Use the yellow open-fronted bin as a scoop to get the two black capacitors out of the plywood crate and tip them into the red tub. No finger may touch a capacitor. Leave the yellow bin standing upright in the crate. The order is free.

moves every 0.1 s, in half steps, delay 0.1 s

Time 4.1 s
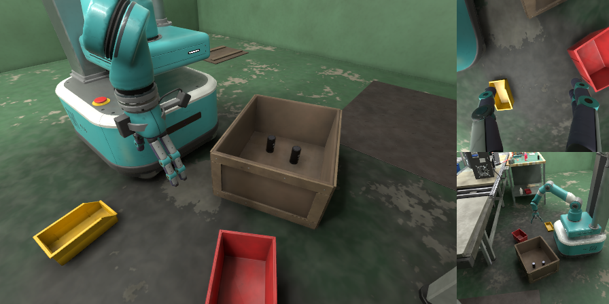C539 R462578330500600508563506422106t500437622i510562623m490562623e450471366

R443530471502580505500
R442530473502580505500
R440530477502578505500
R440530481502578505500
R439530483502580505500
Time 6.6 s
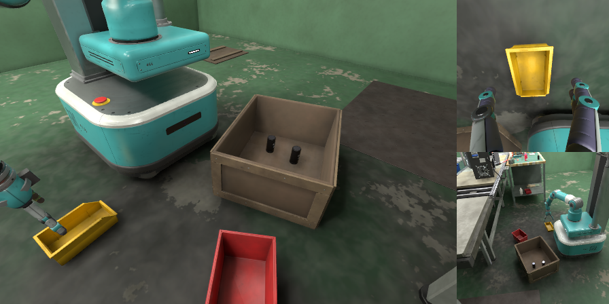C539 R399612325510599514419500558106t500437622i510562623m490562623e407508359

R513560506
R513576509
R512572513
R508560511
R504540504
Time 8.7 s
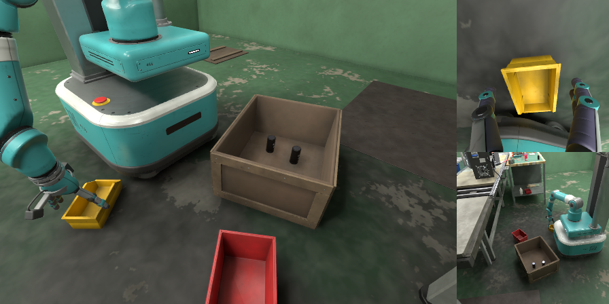C539 R404624342501598517400500502106t500437622i510563623m490563623e411508358

R501540512
R501530507
R500518504
R500508500
hold
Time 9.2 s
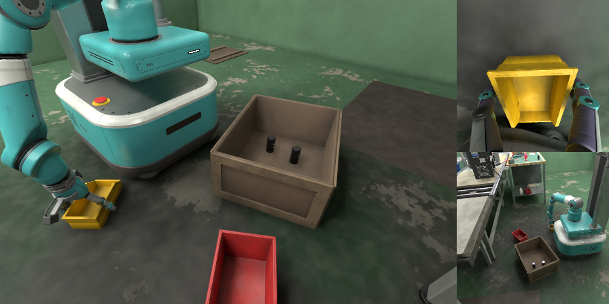C539 R404631344500598518400500500106t500437622i510563623m490563623e411515358

hold
hold
R498504504t500505500i500495500m500495500
R496506507
Rt500504500i500496500m500495500
Rt500504500i500496500m500496500
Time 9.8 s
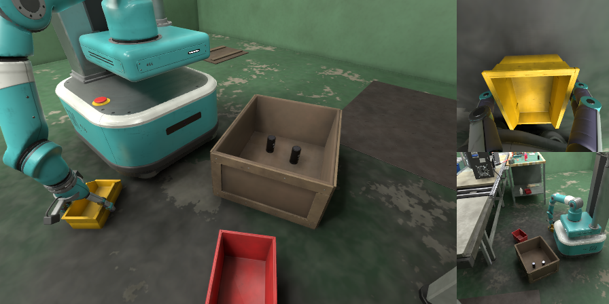C539 R404632345500598518400500500102t500441623i510558623m490557623e411515359

Ri500496500m500496500
Rt500503500i500496500m500496500
Rt500503500i500496500m500496500
Ri500496500m500496500
R501494494500498500500t500503500i500496500m500496500
R502486487500490500500t500503500i500496500m500496500
R513484482500474500500t500503500i500496500m500496500
R527486482500458500500t500503500i500496500m500496500
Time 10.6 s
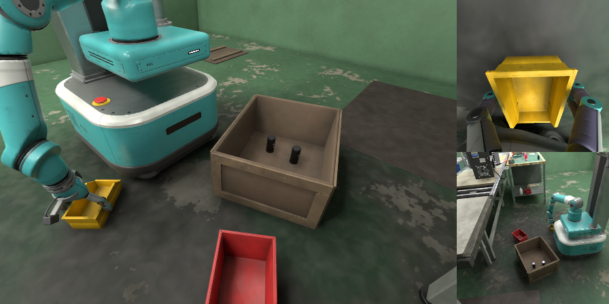C539 R404630344499598518400500495085t500449623i510548624m490548623e413514358

R541490485500444500500t500503500i500496500m500496500
R548496488498434499500t500498500i500501500m500496500
R555500489498428499500t500505500i500496500m500496500
R555500492500428500500t500519500i500486500m500487500
R555500492500428500500t500532497i500477499m500479499
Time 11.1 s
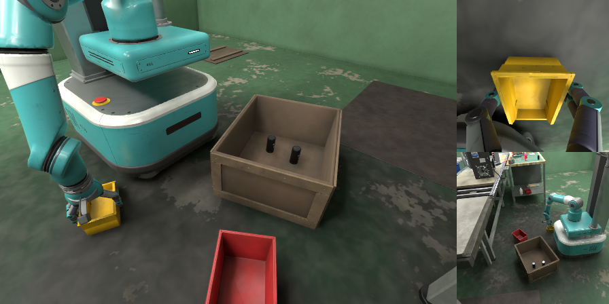C539 R416629340490598514419500442081t500451623i510546623m490545623e426511355

R554500491501428498500t500532497i500475499m500475499
R555500489501428498500t500531496i500471497m500472497
R554500491500430500500
R554502491500432500500
R548504493500436500500m500472498
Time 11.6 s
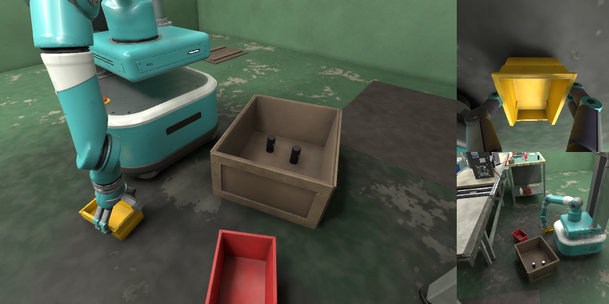C539 R430629338483598505472500404076t500455622i510546623m490545623e439511356

R538508495501448498500
R526512497501464498500
R514512498498482499500
R504514502
hold
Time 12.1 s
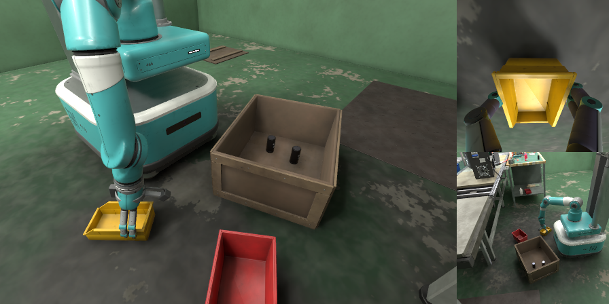C539 R438630336483598498506499400075t500455622i510546623m490545623e445512356

R500512504i500473498m500474498
hold
R497512505504500500500
hold
hold
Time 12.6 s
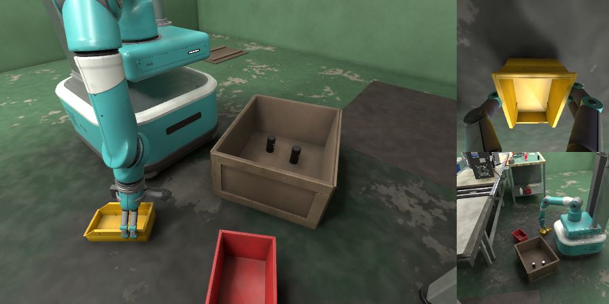C539 R438631335483598497507499400075t500456621i510546622m490545622e445512356

Rt500526498i500477500m500478500
Rt500514501i500484502m500485502
Rt500491502i500510501m500511501
Rt500467492i500532492m500533492
Rt500458482i500543481m500541484
Rt500464478i500533480m500532482
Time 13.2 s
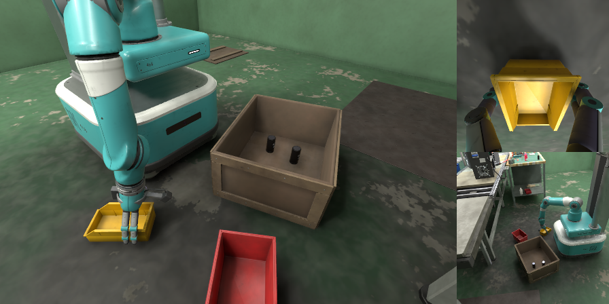C539 R438632336483599499507500400106t500427616i510575617m490573618e444513357

Ri500518484m500518486
Rt500491491i500508492m500511490
hold
R502498501t500501500i500499500m500497503
R504494502501500507500t500511510i500489509m500487510
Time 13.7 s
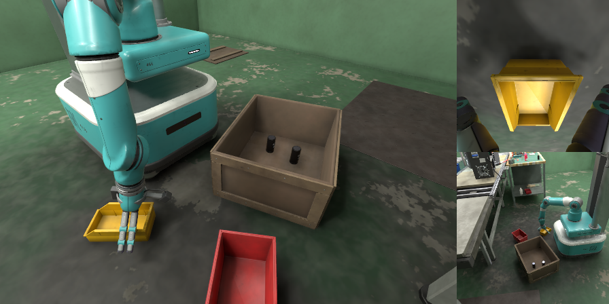C539 R438632336483599499507500400106t500408601i510591603m490592603e444513356

R509490500502500514500t500511509i500489508m500489508
R519486498499502529500i500492505m500492505
R526484497499502542500i500491506m500490506
R530490493497502550500i500489508m500489508
R531500491497502550500t500505503i500488508m500488508
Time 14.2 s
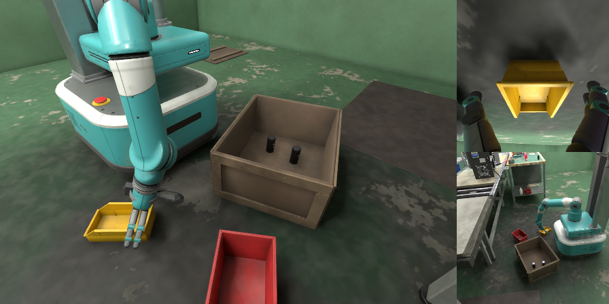C539 R443629336455589499505501400106t500419611i510575616m490574616e458518361

R528510494496502545500t500512508m500489506
R521514499497502537500t500511508i500493504m500494503
R505520503499502524500t500511507i500495503m500496502
R493522505499502515500t500504502i500492503m500495502
R487520503t500502501i500498501m500499501
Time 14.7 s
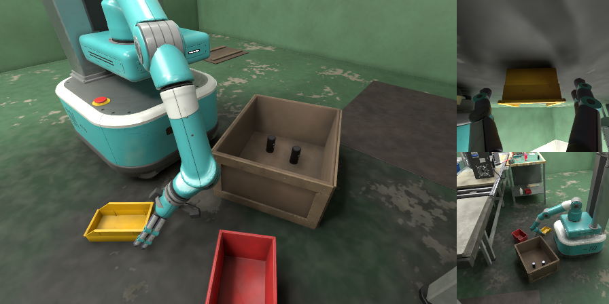C539 R446632335432573498503501400106t500433620i510564623m490564622e464539372

R487516500t500506502i500495502m500496502
Rt500502502i500501500m500501500
Rt500501501
Ri500502499
R500500500
Rt500505500i500496500m500495500
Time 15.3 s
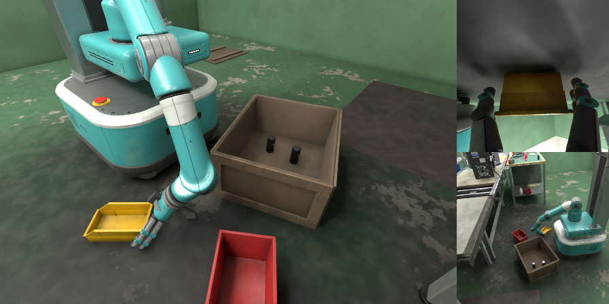C539 R444634335431572498503500400106t500436622i510563623m490563623e463542373

Rt500506500i500494500m500496500
Rt500506500m500494500
Rt500505500i500495500m500495500
Rt500504500i500495500m500495500
Rt500503500i500495500m500495500
Rt500503500i500495500m500495500
Rt500503500i500495500m500495500
Rt500503500i500495500m500495500
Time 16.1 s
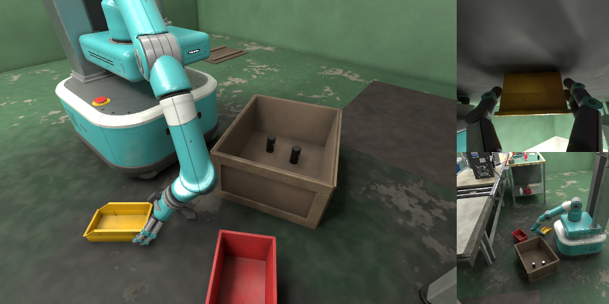C539 R444634335431573498503500400086t500448622i510548623m490549623e463542373

Rt500503500i500495500m500495500
Rt500503500i500495500m500495500
Rt500504500i500495500m500495500
Rt500504500i500495500m500495500
Rt500499500i500499500m500499500
Rt500511501i500491500m500491500
Rt500524500i500482500m500482500
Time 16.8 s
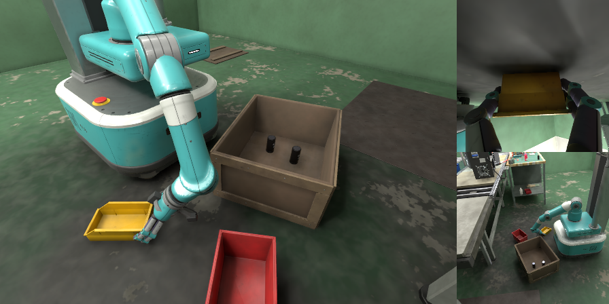C539 R444634335431572498503500400078t500452622i510544623m490544623e463542373

Rt500534497i500474498m500474498
hold
Rt500533495i500472497m500472497
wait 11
R500498500
R501490498
R504476497
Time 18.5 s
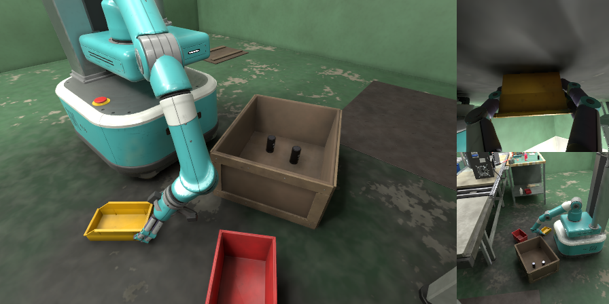C539 R444634335431573498503500400074t500454622i510543623m490543623e463541372

R516452490497500496500
R535432479493498492500
R563416469487494485500
R586408462483492480500
R603402464481492475500
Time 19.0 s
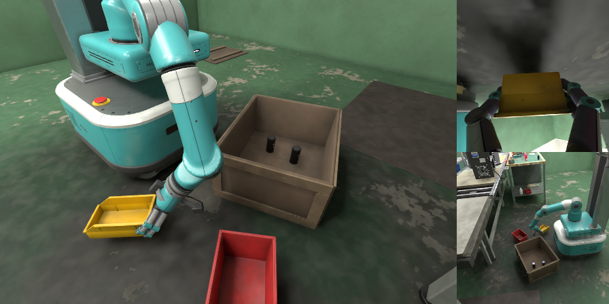C539 R454618330438578491506493400074t500454622i510543623m490543623e471517367

R608400471480492472500
R611398484481492470500
R611398497482492469500
R610398513485492468500
R608400525487492464500
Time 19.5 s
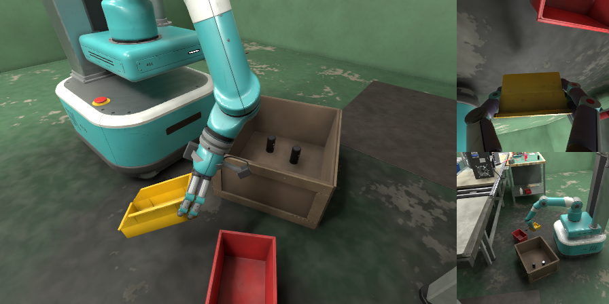C539 R484591326462588472509473404074t500454622i510543623m490543623e479488375

R607404540489490463500
R605410555492488462500
R603420572496488460500
R600432586498488459500
R595444597503486459500
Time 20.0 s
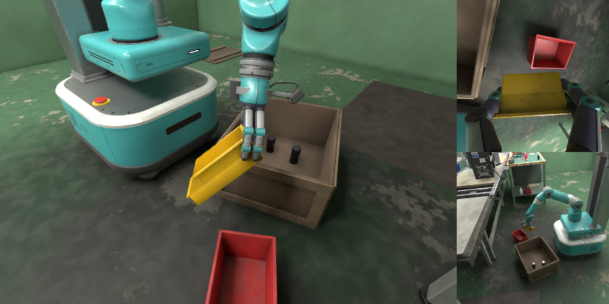C539 R512568340497593463507463407074t500454622i510543623m490543623e480464391

R590454606507484459500
R585466616513482460500
R579478624518482460500
R571490631521482462500
R563500637522480464500
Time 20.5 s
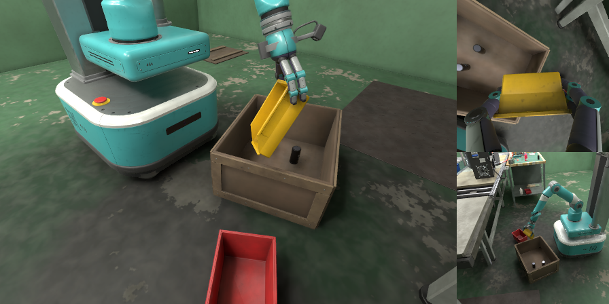C539 R536557370536590474508470405074t500454622i510543623m490543623e480454405

R553508640526478466500
R544512645530478468500
R534512642532478471500
R526508631530478475500
R514506601524482483500
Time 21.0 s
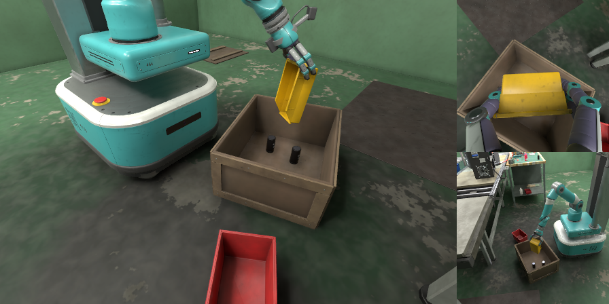C539 R548558408562578504520489403074t500454622i510543623m490543623e485455415

R504506567517488488500
R502504532510494494500
hold
R500502500
hold
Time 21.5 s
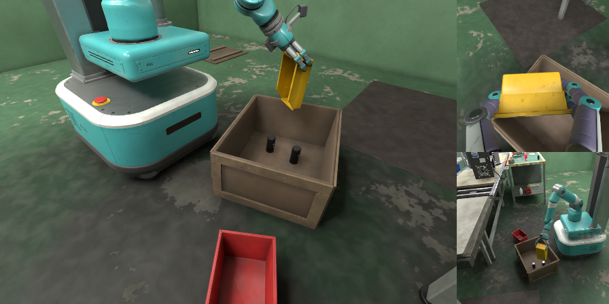C539 R550558420567573517526498403074t500454622i510543623m490543623e487457417

R500502500500498500500
R502514501500492500500
R504532502498484499500
R504558504498474499500
R504578504498464499500
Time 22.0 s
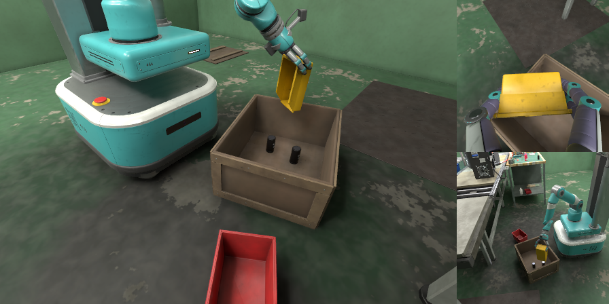C539 R550563421565572522534497406074t500454622i510543623m490543623e491463414

R504592506497458501500
R502594505497460501500
R498586504500470500500
R497570501500482500500
R499548502
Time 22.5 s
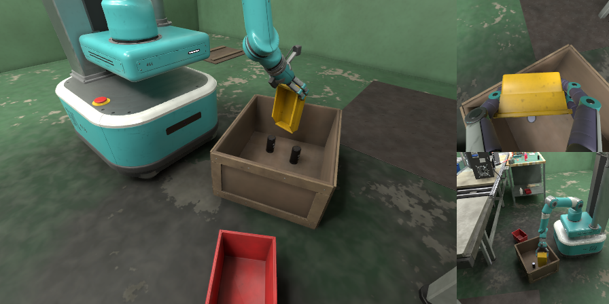C539 R550587423555573540562496422074t500454622i510543623m490543623e499484406

R500526500
R500510500
R489502490500500500500
R436500445
R387500403
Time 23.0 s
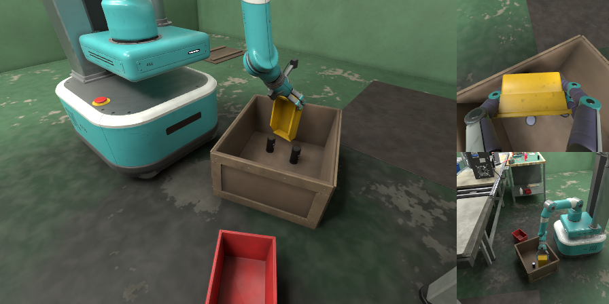C539 R548592421554573541564496423074t500454622i510543623m490543623e498487401

R411500427
R464500473
hold
R501498498499502502500
R502498496499510502500
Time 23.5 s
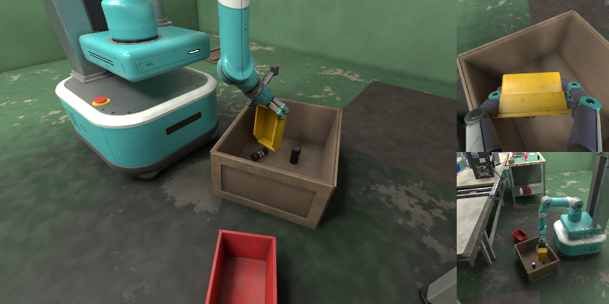C539 R534592409554573541564496423074t500454622i510543623m490543623e493485392

R505500494500520500500
R512500490502534501500
R513502488501548503500
R513502484498556504500
R512502481498560504500
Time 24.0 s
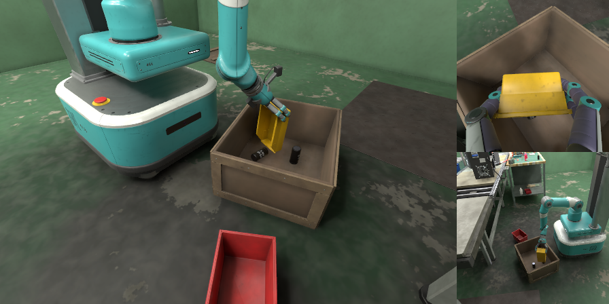C539 R536592406563574524538497408074t500454622i510543623m490543623e495484397

R511502479501562503500
R512502477501564503500
R512502477498566504500
R512502477498568504500
R510502476498568504500
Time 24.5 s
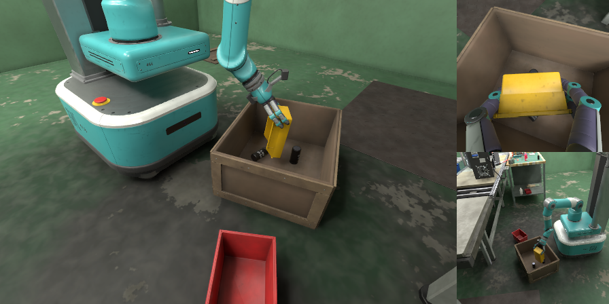C539 R539593399563576486482497402074t500454622i510543623m490543623e500484410

R509500478498566504500
R508502479499562502500
R508506484501554503500
R504522491502540501500
R503536495502526501500
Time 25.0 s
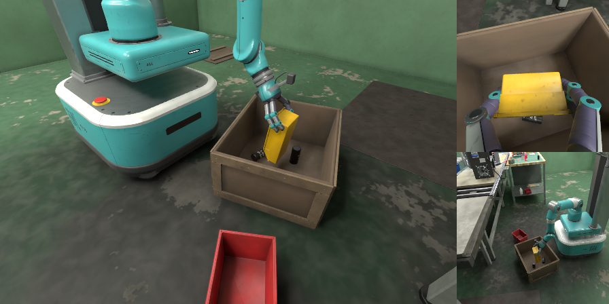C539 R541594393545578456434496425074t500454622i510543623m490543623e503487420

R502544496500512500500
R501542498
R500528500
R500514500500500500500
R499508502
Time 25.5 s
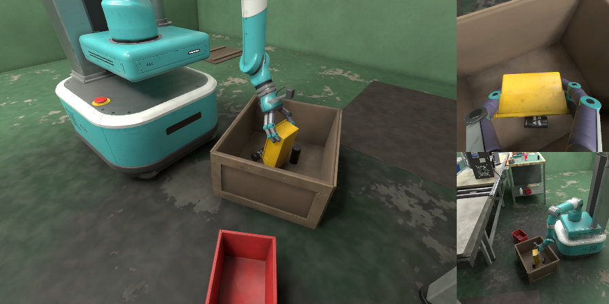C539 R541603393541578453428496431074t500454622i510543623m490543623e505495421

hold
hold
R498506499
R496506500499502502500
R487504503499508502500
R477502506497512501500
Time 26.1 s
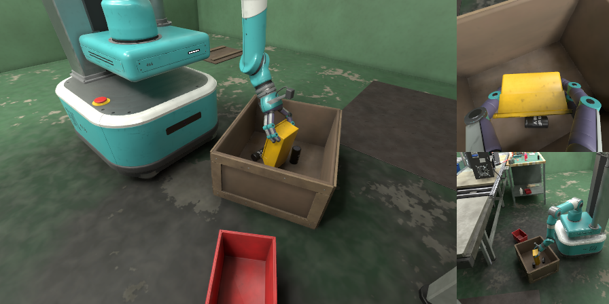C539 R540603393540578452426496433074t500454622i510543623m490543623e505495422

R468500511497514501500
R464500518497514501500
R469502522497510501500
R474504525
R477504529
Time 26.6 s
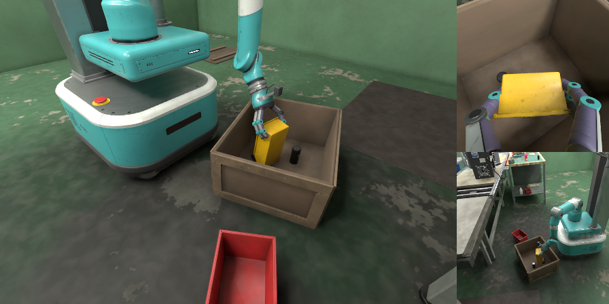C539 R533603398536576447420496440074t500454622i510543623m490543623e505494428

R476504530
R472504533
R471504535502498505500
R477504529502492505500
R485506521502484505500
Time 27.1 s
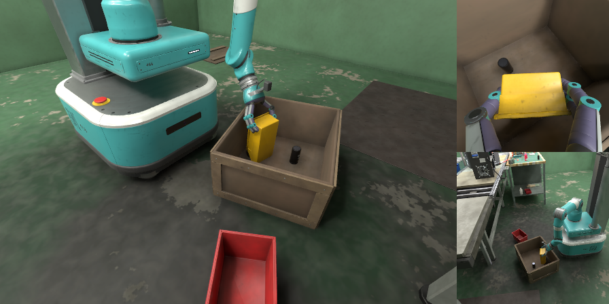C539 R526603406536577448421495438074t500454622i510543623m490543623e505493435

R493504514501474503500
R496506512501466503500
R498506513501462503500
R497506514501462503500
R496506513501462503500
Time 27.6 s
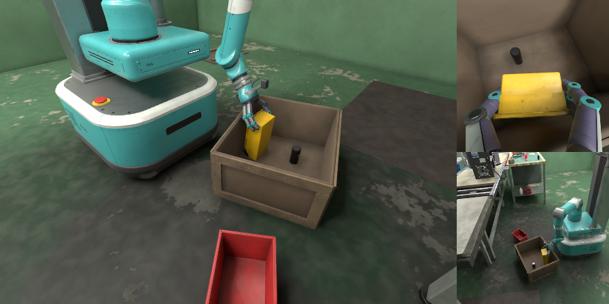C539 R526603410549577460442495419074t500454622i510543623m490543623e505494432

R494506513501466503500
R489506508500476504500
R482504500500486504500
R476504481502492505500
R473504464
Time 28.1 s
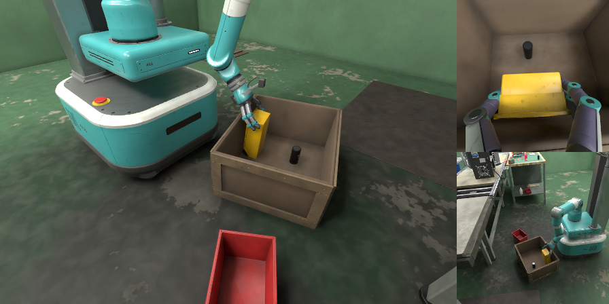C539 R523603410555579471458496409074t500454622i510543623m490542623e505494426

R472504453500498504500
R472504448499500506500
R474504445499500506500
R475504443501500507500
R475504443501500507500
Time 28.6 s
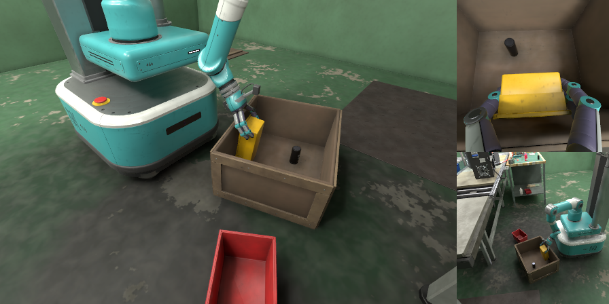C539 R517603396552581472459495409074t500454622i510542623m490542623e502493408

R476504445501500507500
R479502453
R486502466500500504500
R491502482
hold
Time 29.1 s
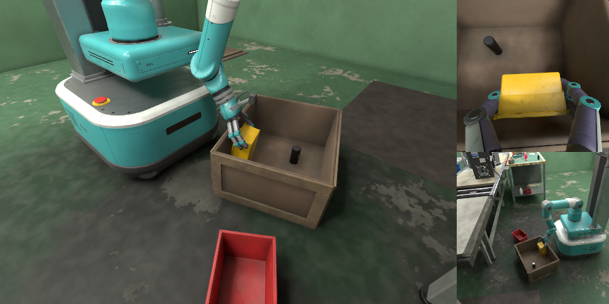C539 R512603386549583474459496409074t500454622i510542623m490542623e496492395

hold
hold
hold
hold
hold
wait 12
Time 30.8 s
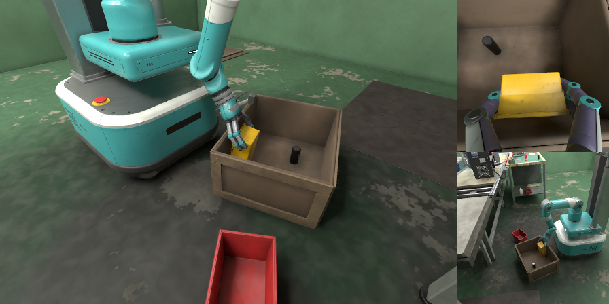C539 R512603386549583474459495409074t500454622i510542623m490542623e496492395

hold
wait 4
R501502498501500507500
R504502497504500511500
R506502496505500516500
R509502496507498521500
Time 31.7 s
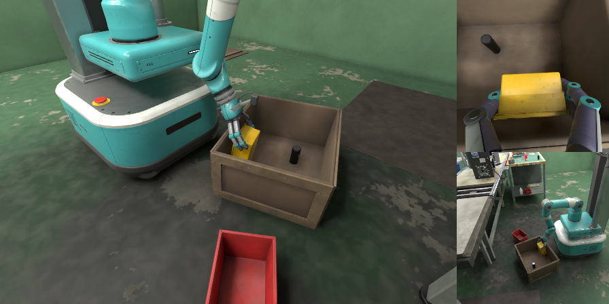C539 R513603386544586476459495409074t500454622i510542623m490542623e496489395

R512502495509498522500
R512502495509500522500
R509500496506500519500
R505496498504500513500
R505490498
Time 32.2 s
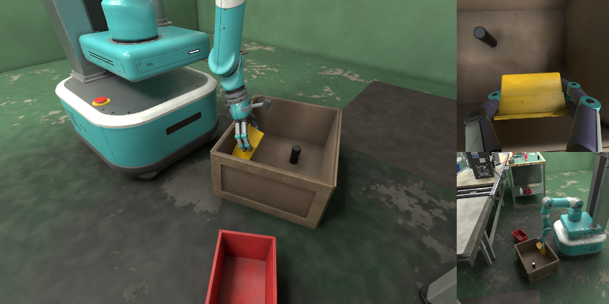C539 R516603385530593482460495409074t500454622i510542623m490542623e495484397

R503484499
R504476497
R506468496
R512460495499498497500
R519454494497498492500
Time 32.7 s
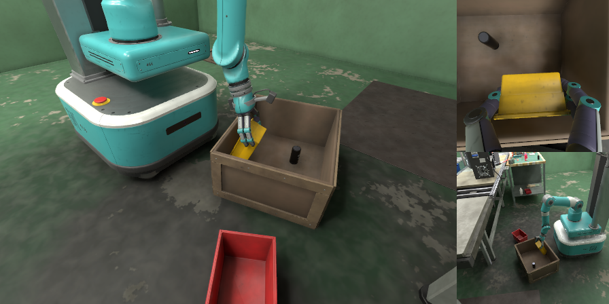C539 R517596384530593482460495408074t500454622i510542623m490542623e493478398

R529446487492500485500
R535438484490500479500
R540436482489500477500
R539442484490500475500
R531454487490500479500
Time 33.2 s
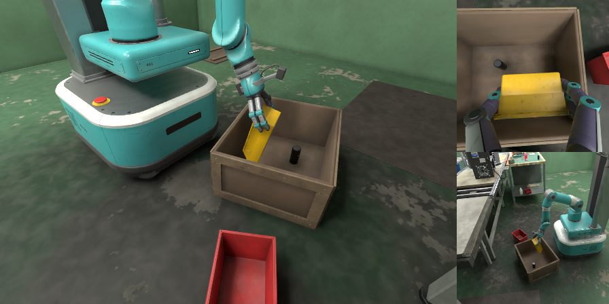C539 R527581380547585475459495409074t500454622i510542623m490542623e489468400

R521468488494500486500
R512484495497500492500
R505494498
hold
hold
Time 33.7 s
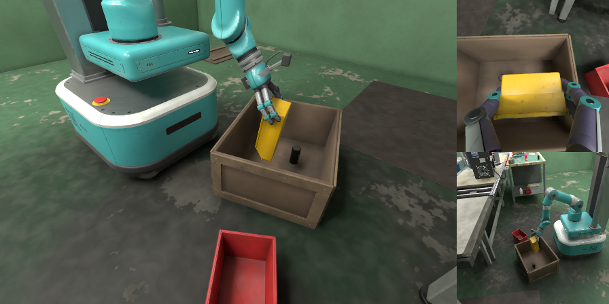C539 R530576378553580472459495409074t500454622i510542623m490542623e488466401

R495484484498506499500
R490466466496512498500
R481442439496522498500
R471424416497530496500
R461418400497536496500
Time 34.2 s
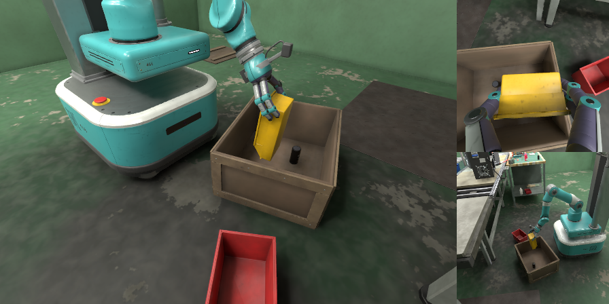C539 R526565366549579463446494416074t500454622i510542623m490542623e480458399

R454424390497540496500
R453442380498540495500
R454466374498538495500
R454500369499536497500
R454530369498532499500
